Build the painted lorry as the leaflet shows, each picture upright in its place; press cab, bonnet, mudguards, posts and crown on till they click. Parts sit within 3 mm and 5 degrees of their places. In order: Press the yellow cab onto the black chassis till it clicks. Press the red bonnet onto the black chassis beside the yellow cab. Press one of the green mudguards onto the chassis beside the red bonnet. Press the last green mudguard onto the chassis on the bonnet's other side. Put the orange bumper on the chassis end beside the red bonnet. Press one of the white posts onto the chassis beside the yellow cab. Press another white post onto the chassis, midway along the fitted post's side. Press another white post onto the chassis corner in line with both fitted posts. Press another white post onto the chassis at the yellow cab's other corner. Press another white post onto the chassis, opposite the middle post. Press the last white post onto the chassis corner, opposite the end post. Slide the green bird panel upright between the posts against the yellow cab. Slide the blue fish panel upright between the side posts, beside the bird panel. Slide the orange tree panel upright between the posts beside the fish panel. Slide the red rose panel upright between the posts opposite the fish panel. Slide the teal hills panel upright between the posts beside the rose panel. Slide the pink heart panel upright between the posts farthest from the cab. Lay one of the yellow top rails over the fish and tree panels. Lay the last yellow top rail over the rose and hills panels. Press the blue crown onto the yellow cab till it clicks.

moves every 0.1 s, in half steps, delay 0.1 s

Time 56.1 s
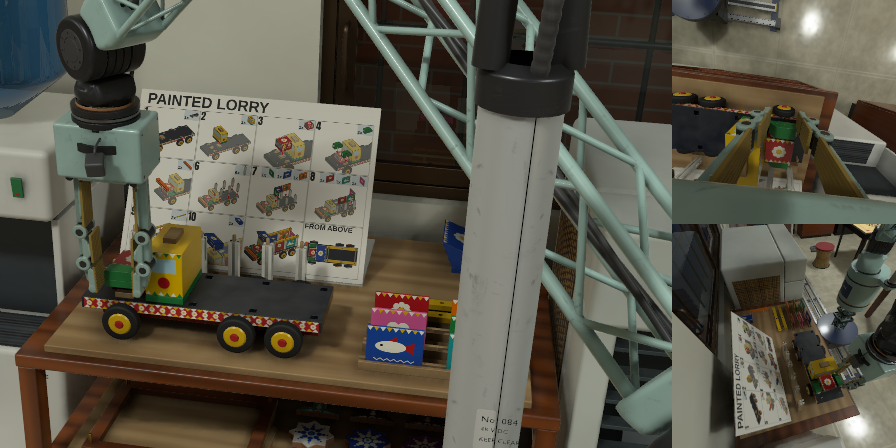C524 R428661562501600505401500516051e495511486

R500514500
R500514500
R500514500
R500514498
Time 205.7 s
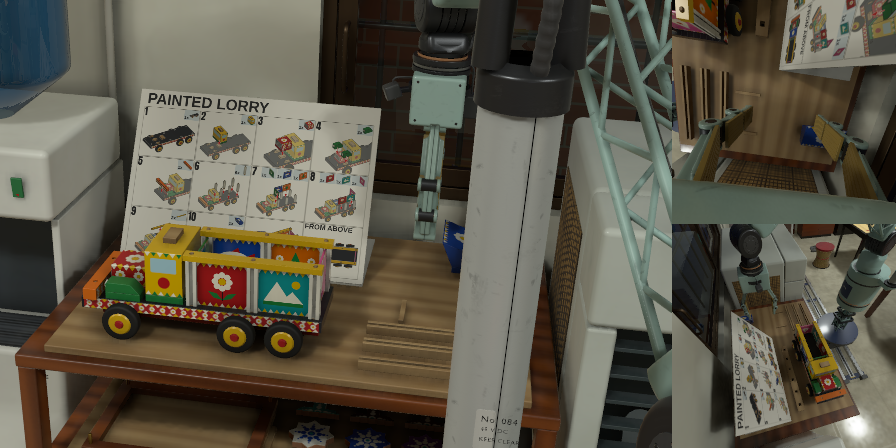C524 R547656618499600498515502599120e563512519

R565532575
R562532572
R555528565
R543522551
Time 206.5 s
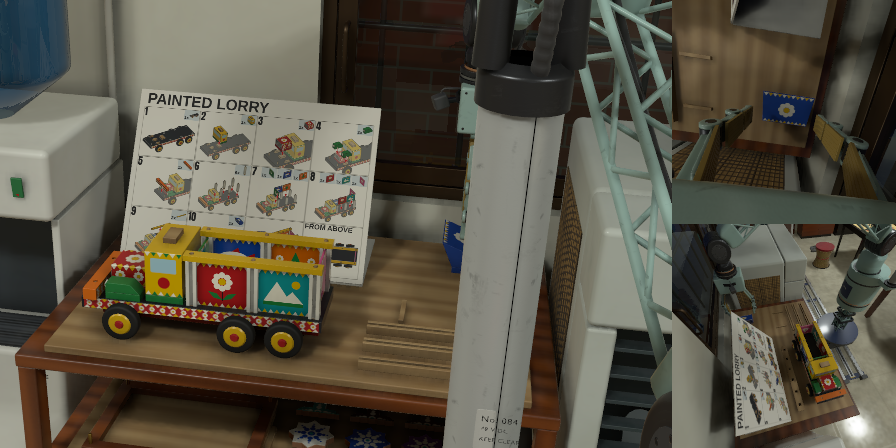C524 R566665639499600499515501599120e573530533

hold
R500500500
hold
hold
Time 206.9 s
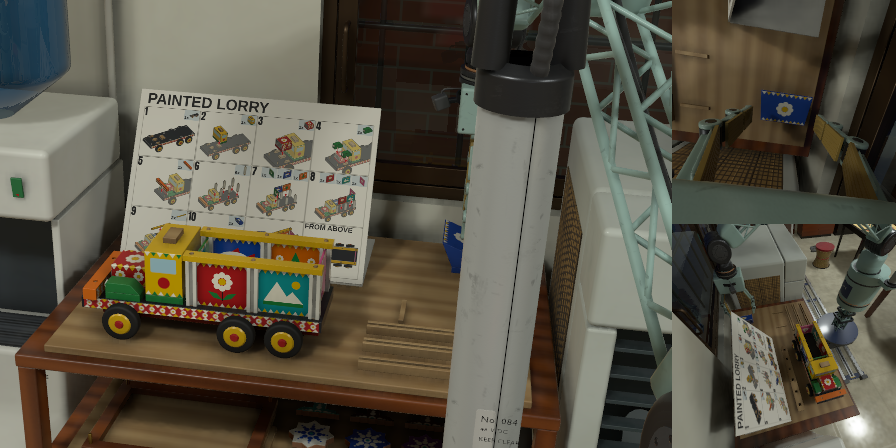C524 R566665640500600500515500599120e573530533

hold
R498508500
R498518500
R500534500
R500546500500502500500
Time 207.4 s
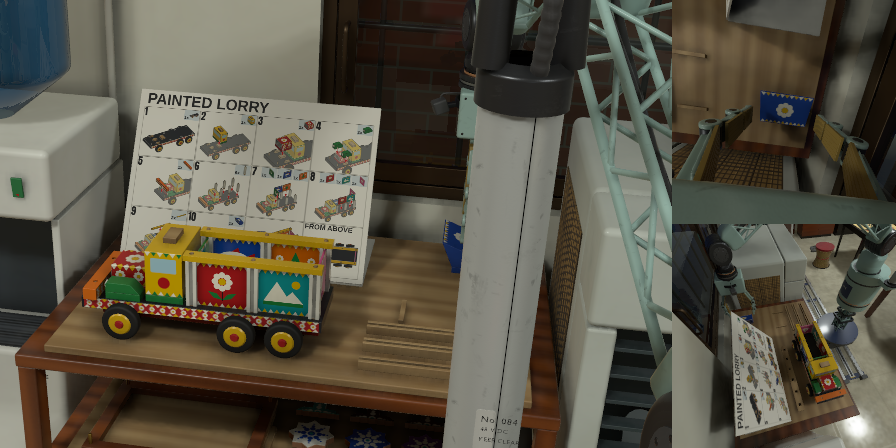C524 R566667640500600500515500599120e573531533

R500550502
R500544500
R500530498
R500518500
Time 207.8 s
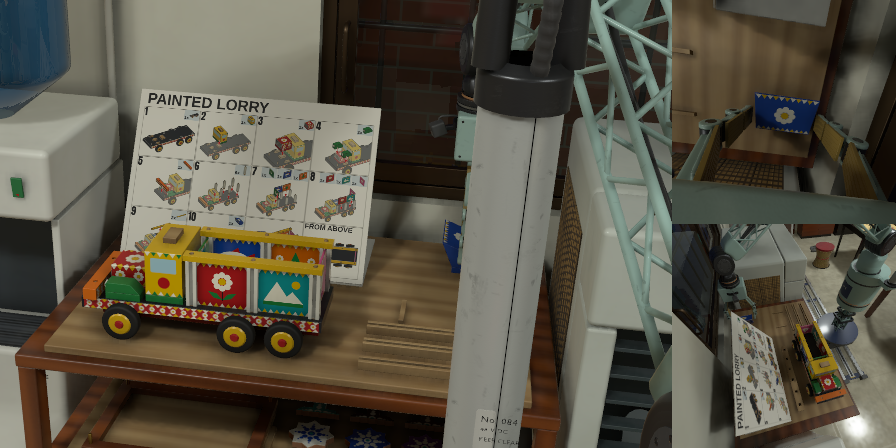C524 R566677639500600500516500599120e573536536

R500506500
R500502500
hold
R500500500500500500475
hold
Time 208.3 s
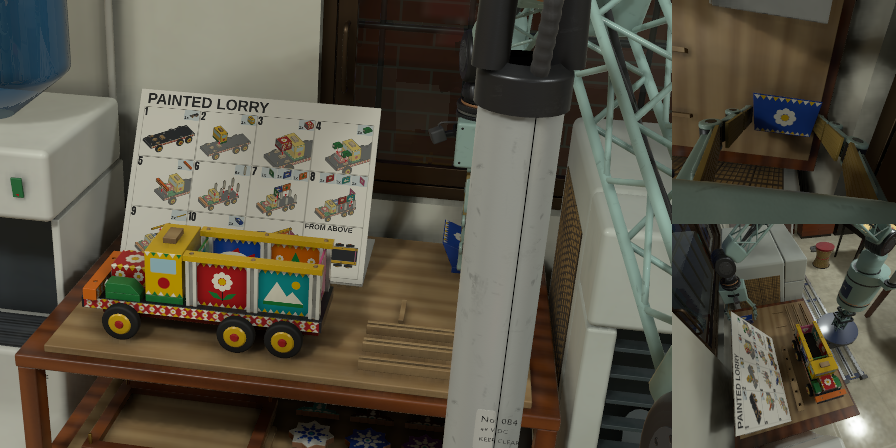C524 R566679640500600500516500599120e573537537

hold
hold
hold
hold
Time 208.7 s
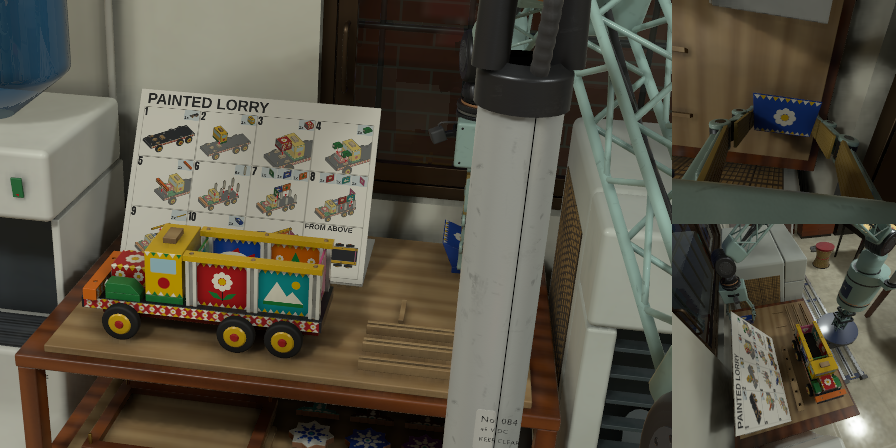C524 R566679639500600500516500599103e573537537

R500498500
R500488500
R498472500
R489452492
R477438480
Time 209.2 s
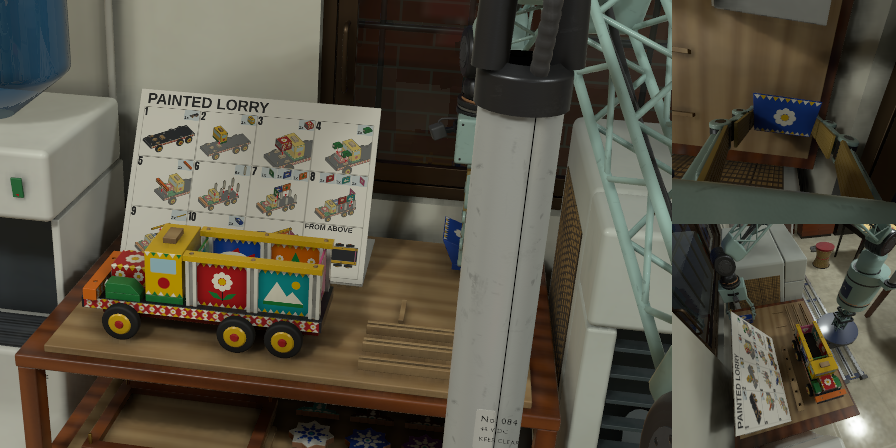C524 R566676640500600500516500599103e573535536

R455440463
R438448446
R426454440
R425452438
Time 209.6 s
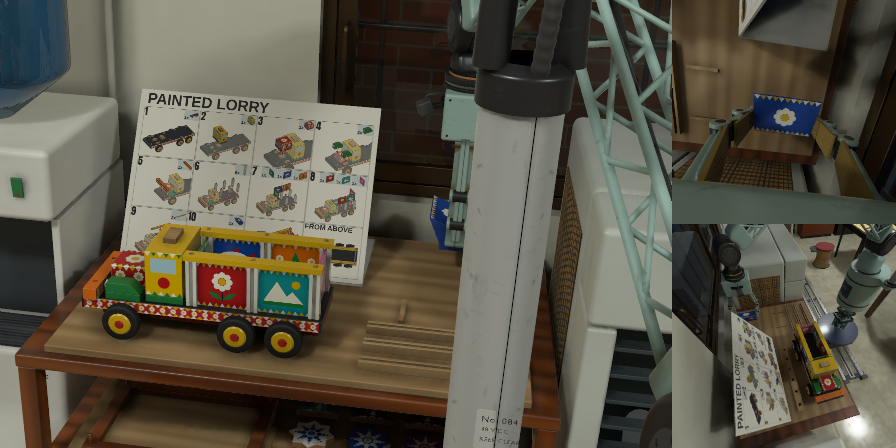C524 R555663630500600502516499599103e565519525

R427454438
R427456438
R425454438
R422456439
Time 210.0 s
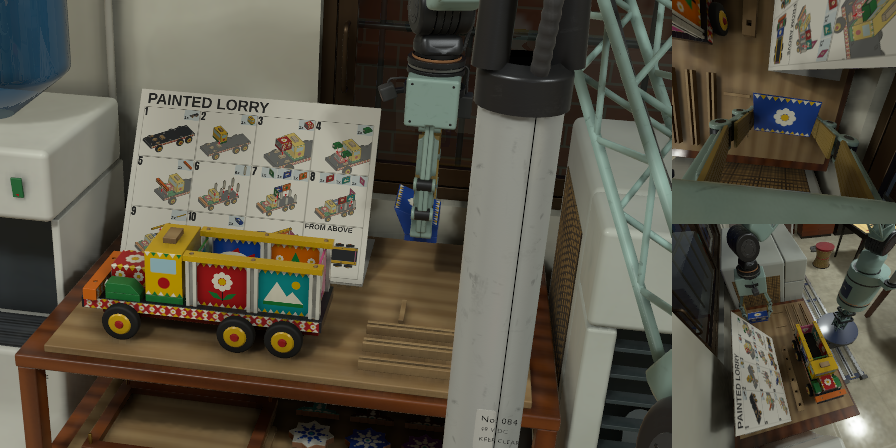C524 R540654618500600502516498599103e559510517

R422460443
R418462445
R413466446
R413468450
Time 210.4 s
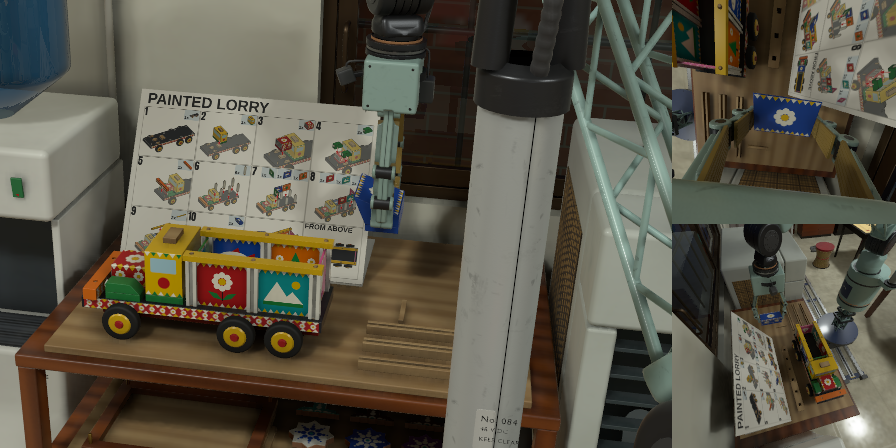C524 R523645606500600501516499599103e550501506

R410472454
R406476455
R403482459
R403484463
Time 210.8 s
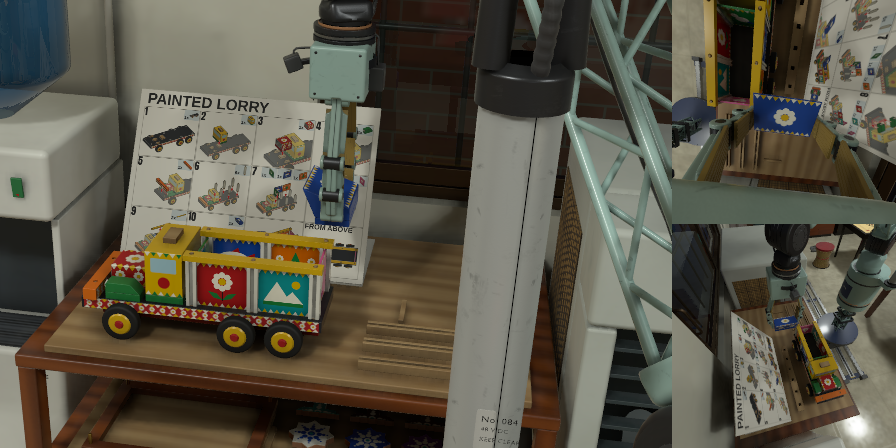C524 R503639595500600501516499599103e541497499

R402486465
R400488466
R397492470
R397496472
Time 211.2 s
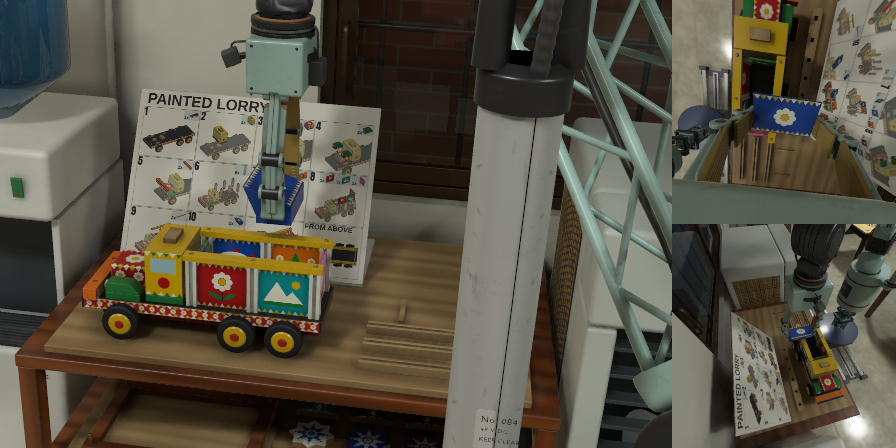C524 R482636587501600500516500599103e530497494

R397498474500500502500
R401496474
R407496475
R420500480
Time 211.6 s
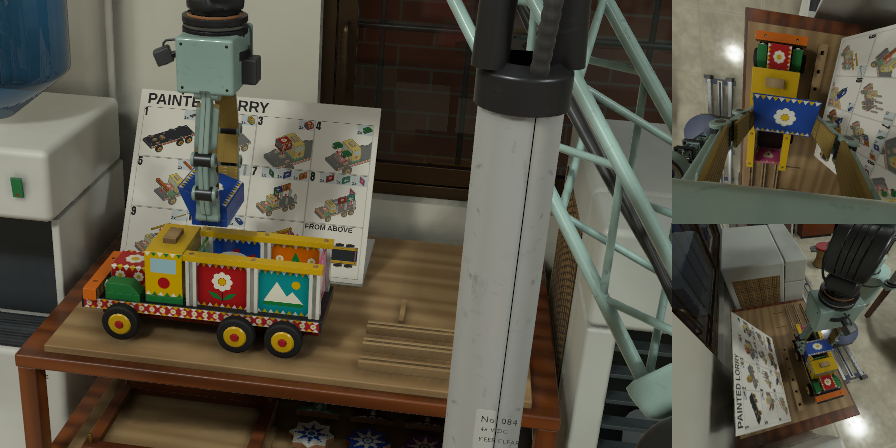C524 R459635581501600500516500599103e517501491

R444514485
R465524491
R484522496
R496514499
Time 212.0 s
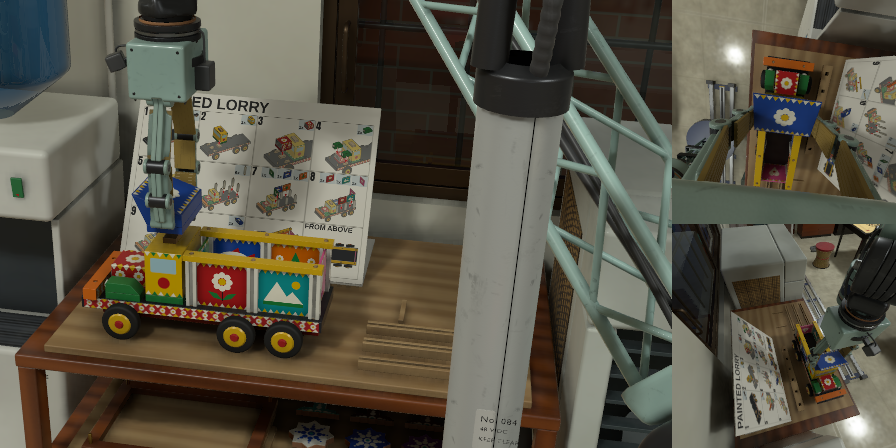C524 R446638577501600500516500599103e510505491

R502506500
hold
hold
hold
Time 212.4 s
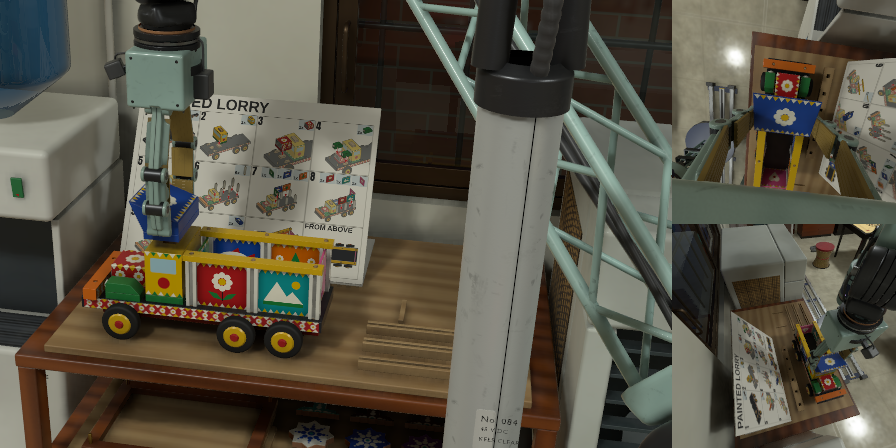C524 R445640577500600500516500599103e510506491

R500500500
hold
R500500500
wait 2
R502502500
R502506498500500502500
R502506498
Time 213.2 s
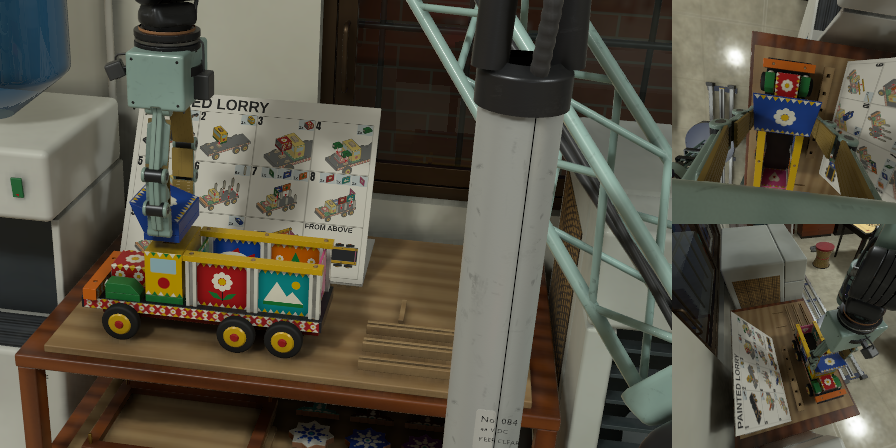C524 R446640577500600500516500599103e510506491

R502504500
R500506500
R500512500
R500518500
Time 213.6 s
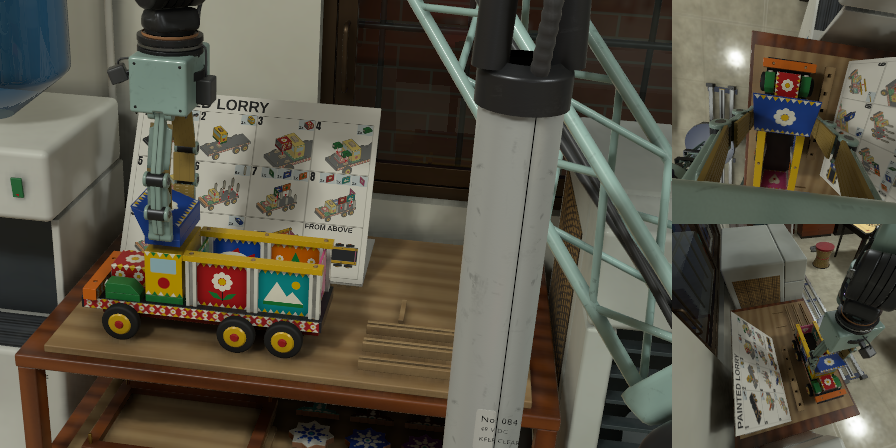C524 R446642577499600500516500599103e510506492

R500520500
R500520500
R500520500
R500522500
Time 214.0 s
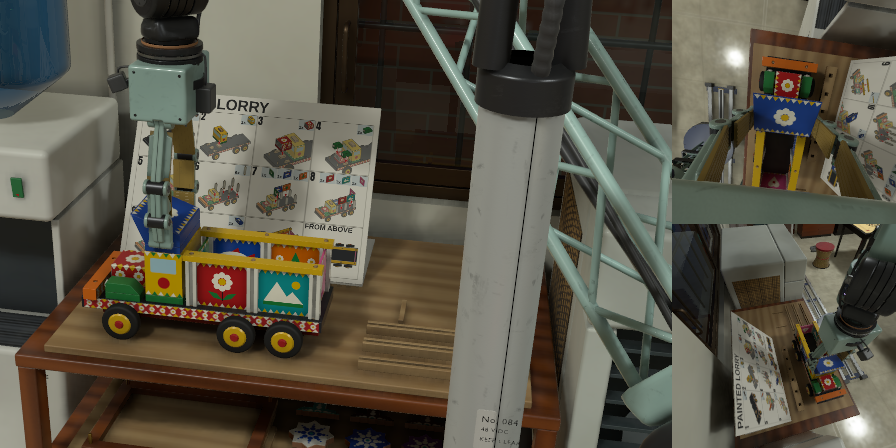C524 R446644577499600500516500599103e509507492

hold
hold
R500512500
R500506500
R500502500
R500496500
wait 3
R500500500500500500510
R500500500500500500508
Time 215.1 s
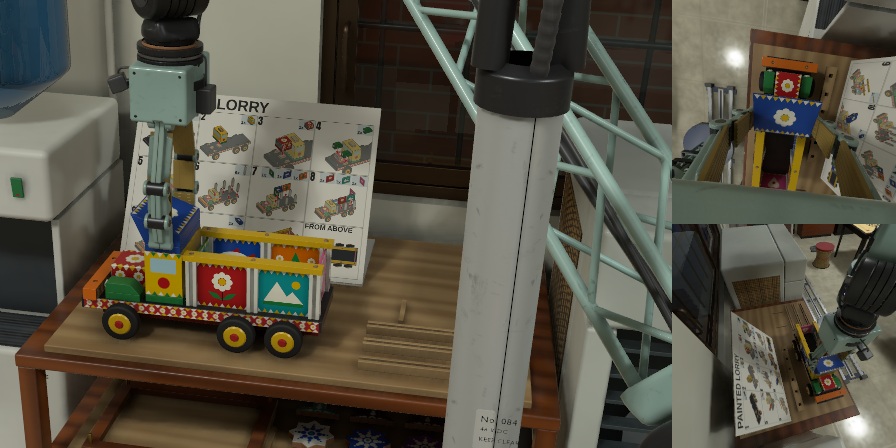C524 R446645577499600500516500599103e509507492

hold
hold
R500498498
R500490500
